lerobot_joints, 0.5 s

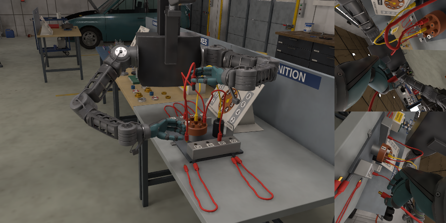R joints 43 38 -53 89 -37 66 16, 506 -12 957, 38 91 -16, -90 40 17, 25, tips 15 27 124, 21 66 126, 4 67 125, -13 68 122. L joints 89 36 -83 79 -7 103 10, 436 46 1172, -32 -94 -14, 95 -32 0, 9, tips 16 -36 123, 22 -60 125, 4 -60 125, -13 -56 122. Torso joints 304. Base. Camera 1521 -225 1500, -91 14 -39, 14 99 2
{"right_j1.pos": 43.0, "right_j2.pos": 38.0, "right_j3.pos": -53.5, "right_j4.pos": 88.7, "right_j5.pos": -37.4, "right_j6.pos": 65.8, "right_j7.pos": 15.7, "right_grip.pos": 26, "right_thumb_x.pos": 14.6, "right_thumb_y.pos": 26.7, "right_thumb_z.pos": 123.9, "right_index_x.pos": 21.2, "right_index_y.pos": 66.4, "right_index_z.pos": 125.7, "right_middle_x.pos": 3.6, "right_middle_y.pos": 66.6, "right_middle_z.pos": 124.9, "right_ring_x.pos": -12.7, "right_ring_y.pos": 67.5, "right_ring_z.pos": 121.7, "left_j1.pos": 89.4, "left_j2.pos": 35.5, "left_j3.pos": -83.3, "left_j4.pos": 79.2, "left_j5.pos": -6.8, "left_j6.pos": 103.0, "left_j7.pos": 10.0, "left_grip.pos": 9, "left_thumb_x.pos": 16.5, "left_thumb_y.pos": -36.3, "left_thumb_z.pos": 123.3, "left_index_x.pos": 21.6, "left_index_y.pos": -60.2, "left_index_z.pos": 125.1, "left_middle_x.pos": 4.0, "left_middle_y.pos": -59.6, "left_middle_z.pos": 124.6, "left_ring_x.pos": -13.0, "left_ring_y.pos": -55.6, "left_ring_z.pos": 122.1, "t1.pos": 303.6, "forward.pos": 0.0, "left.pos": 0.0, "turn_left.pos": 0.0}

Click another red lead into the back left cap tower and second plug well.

{"right_j1.pos": 50.1, "right_j2.pos": 25.4, "right_j3.pos": -55.0, "right_j4.pos": 64.6, "right_j5.pos": -32.7, "right_j6.pos": 91.4, "right_j7.pos": 9.6, "right_grip.pos": 26, "right_thumb_x.pos": 14.5, "right_thumb_y.pos": 26.8, "right_thumb_z.pos": 123.9, "right_index_x.pos": 21.2, "right_index_y.pos": 66.3, "right_index_z.pos": 125.7, "right_middle_x.pos": 3.6, "right_middle_y.pos": 66.6, "right_middle_z.pos": 124.8, "right_ring_x.pos": -12.8, "right_ring_y.pos": 67.3, "right_ring_z.pos": 121.7, "left_j1.pos": 89.4, "left_j2.pos": 35.5, "left_j3.pos": -83.3, "left_j4.pos": 79.2, "left_j5.pos": -6.8, "left_j6.pos": 103.0, "left_j7.pos": 10.0, "left_grip.pos": 0, "left_thumb_x.pos": 17.5, "left_thumb_y.pos": -54.4, "left_thumb_z.pos": 116.4, "left_index_x.pos": 20.0, "left_index_y.pos": -48.0, "left_index_z.pos": 121.3, "left_middle_x.pos": 4.4, "left_middle_y.pos": -55.4, "left_middle_z.pos": 122.8, "left_ring_x.pos": -13.0, "left_ring_y.pos": -55.4, "left_ring_z.pos": 122.1, "t1.pos": 303.6, "forward.pos": 0.0, "left.pos": 0.1, "turn_left.pos": 0.0}
